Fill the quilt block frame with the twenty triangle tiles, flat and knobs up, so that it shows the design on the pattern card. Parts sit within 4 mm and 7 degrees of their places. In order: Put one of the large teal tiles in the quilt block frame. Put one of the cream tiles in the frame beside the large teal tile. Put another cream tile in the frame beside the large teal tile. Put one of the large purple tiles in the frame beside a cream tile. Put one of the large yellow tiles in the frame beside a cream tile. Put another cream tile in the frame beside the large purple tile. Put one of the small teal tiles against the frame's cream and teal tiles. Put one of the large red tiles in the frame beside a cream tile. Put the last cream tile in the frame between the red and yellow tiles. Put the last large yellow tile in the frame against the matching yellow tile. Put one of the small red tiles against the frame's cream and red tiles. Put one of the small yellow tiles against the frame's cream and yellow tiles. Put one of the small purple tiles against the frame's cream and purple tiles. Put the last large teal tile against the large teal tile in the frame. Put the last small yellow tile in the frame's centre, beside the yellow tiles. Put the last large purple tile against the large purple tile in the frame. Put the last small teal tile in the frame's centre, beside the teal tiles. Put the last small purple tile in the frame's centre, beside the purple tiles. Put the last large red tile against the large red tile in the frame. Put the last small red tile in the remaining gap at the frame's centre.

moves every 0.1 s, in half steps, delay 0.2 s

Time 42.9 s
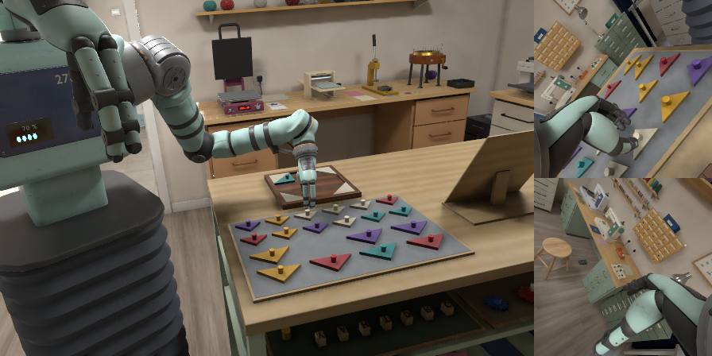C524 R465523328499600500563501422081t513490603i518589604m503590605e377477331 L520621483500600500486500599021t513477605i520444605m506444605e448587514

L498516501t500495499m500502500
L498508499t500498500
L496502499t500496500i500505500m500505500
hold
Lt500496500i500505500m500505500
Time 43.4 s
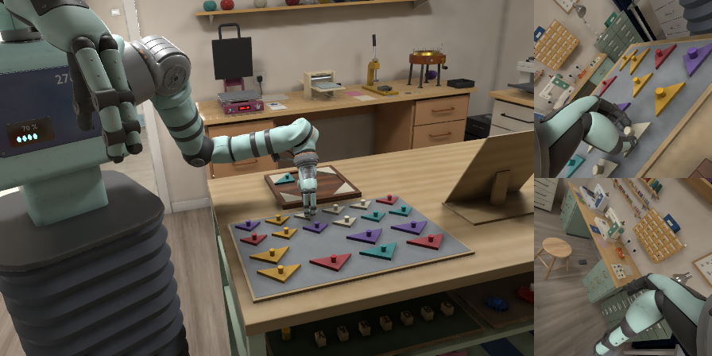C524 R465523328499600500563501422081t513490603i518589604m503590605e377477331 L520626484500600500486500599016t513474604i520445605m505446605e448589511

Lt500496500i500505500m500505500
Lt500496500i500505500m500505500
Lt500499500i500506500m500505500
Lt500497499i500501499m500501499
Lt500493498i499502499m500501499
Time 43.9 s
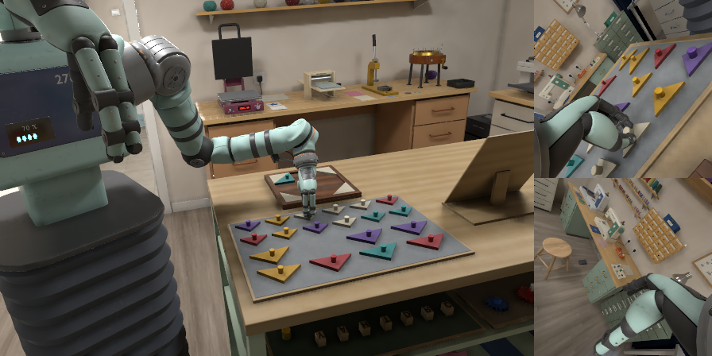C524 R465523328499600500563501422081t513490603i518589604m503590605e377477331 L520627484500600500486500599006t513471605i520452606m506452606e448589511

Li499501499
L498494499t501493498i499503499m500503499
L498484499i499504499
L498472501
L493462508500492500500e494490515
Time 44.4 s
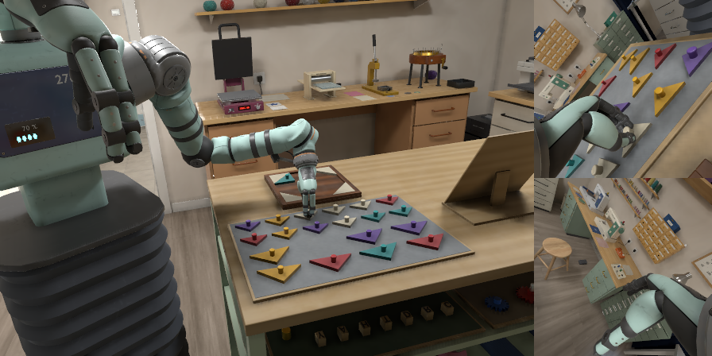C524 R465523328499600500563501422081t513490603i518589604m503590605e377477331 L520627484500600500486500599004t513470604i520453606m506453606e448589511

L490458520500480500500e482490513
L488466536500466500500e466494509
L484478549500454500500e451498503
L479490558500444500500e440504491
L477496566500438500500e437508482
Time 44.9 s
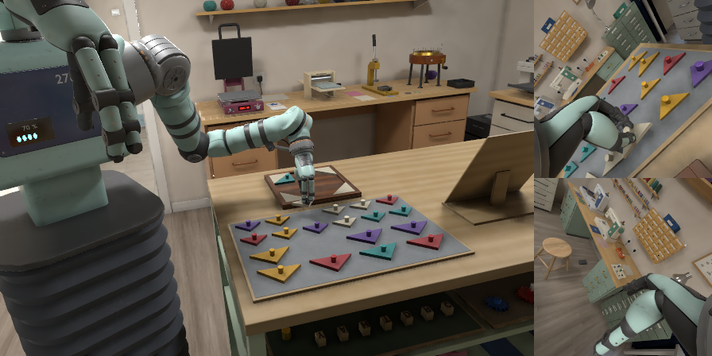C524 R465523328499600500563501422081t513490603i518589604m503590605e377477331 L518618490500600500467500594004t513470604i520453606m506453606e441586515

L478496569500436500500e440508476
L478498569501434498500e447508474
L478498569501434498500e452508472
L478496569500434500500e461510470
L479496567500434500500e468508468
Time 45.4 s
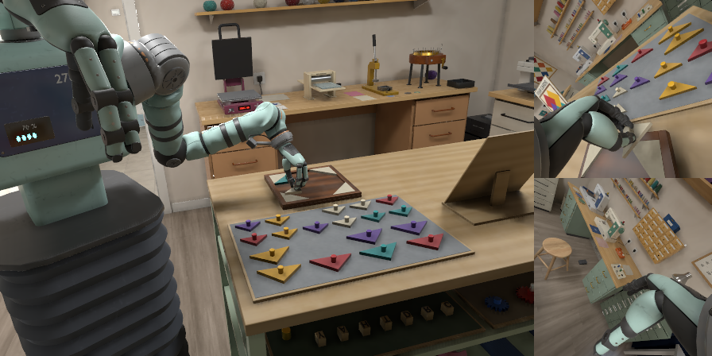C524 R465523328499600500563501422081t513490603i518589604m503590605e377477331 L513617506500600500423500564004t513470604i520453606m506453606e428588510

L479498567502436499500e473510469
L481502559502442499500e484510470
L484506549500450500500e491510474
L488508534500466500500e494506486
L492510521502480501500e493502494
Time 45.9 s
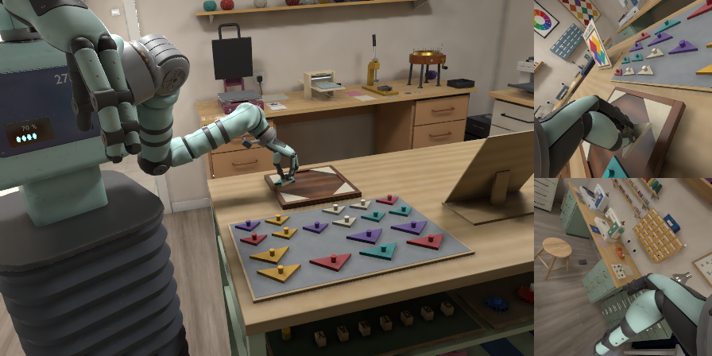C524 R465523328499600500563501422081t513490603i518589604m503590605e377477331 L508618524500600500400500509004t513470604i520453606m506453606e419590502

L495506509502490501500e496500499
hold
hold
hold
hold
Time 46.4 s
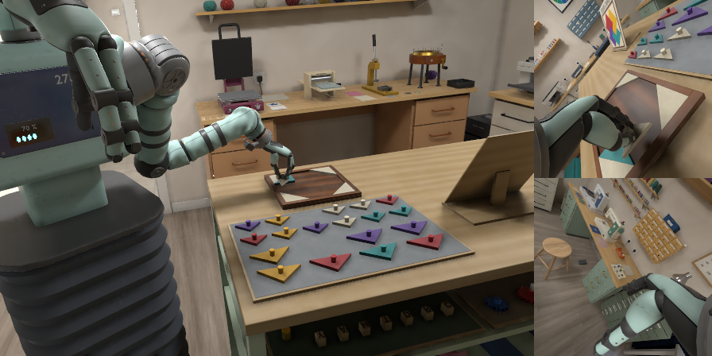C524 R465523328499600500563501422081t513490603i518589604m503590605e377477331 L506620530500600500400500490004t513470604i520453606m506453606e418591500

L500496500
L502496499
hold
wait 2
L496508499
L496518501e492496500
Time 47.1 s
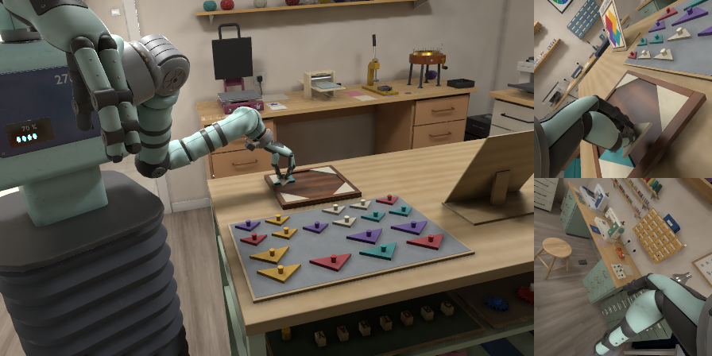C524 R465523328499600500563501422081t513490603i518589604m503590605e377477331 L507620530500600500400500490004t513470604i520453606m506453606e418591501

L496518499e490492505
L498516499e492494506
L498512501e492494506
L496508501e490492507
L492504500e487490509
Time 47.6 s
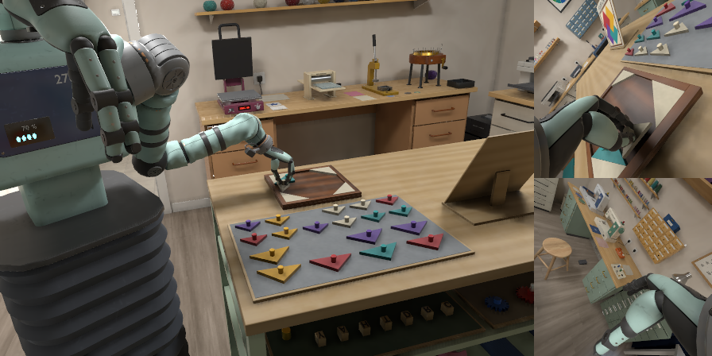C524 R465523328499600500563501422081t513490603i518589604m503590605e377477331 L506625530500600500400500490004t513470604i520453606m506453606e417590501

L487500501e485488510
L489498501e485488510
L493498502e488488511
Le492488512
L498500499t500496499i500503499
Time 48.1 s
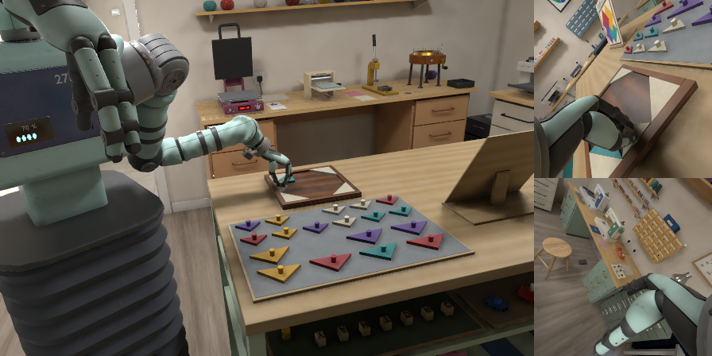C524 R465523328499600500563501422081t513490603i518589604m503590605e377477331 L504626530500600500400500490004t513470604i520453606m506453606e413587503

Lt500499500i500501500m500501500e496494507
Lt500501500i500499500m500499500
Lt500501500i500498500m500498500
Lt500502500i500497500m500498500
Lt500502500i500497500m500497500
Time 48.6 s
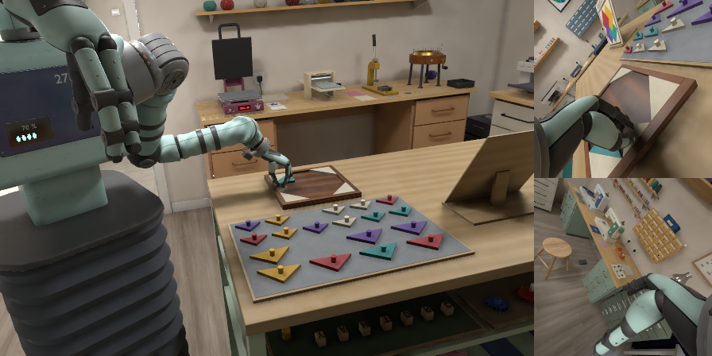C524 R465523328499600500563501422081t513490603i518589604m503590605e377477331 L504627530500600500400500490007t513471605i520452606m506451606e412585506

Lt500505500i500493500m500494500
Lt500503500
Lm500497500
Li500500499
L498494499
L498488499i500501500
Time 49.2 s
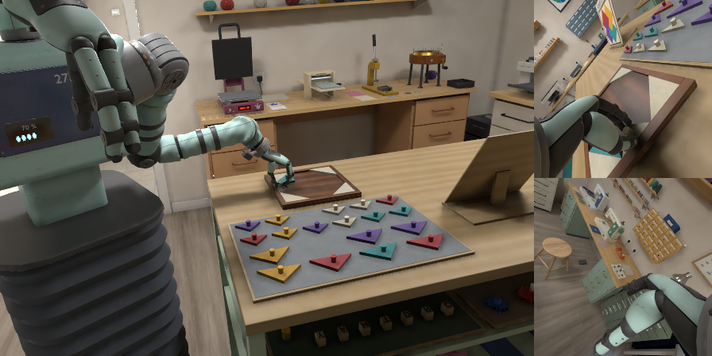C524 R465523328499600500563501422081t513490603i518589604m503590605e377477331 L504627530500600500400500490017t513475605i520445606m506446606e412585506

L498480499
L498470499m499501499
L501464498
L507468490500498500500
L517474476
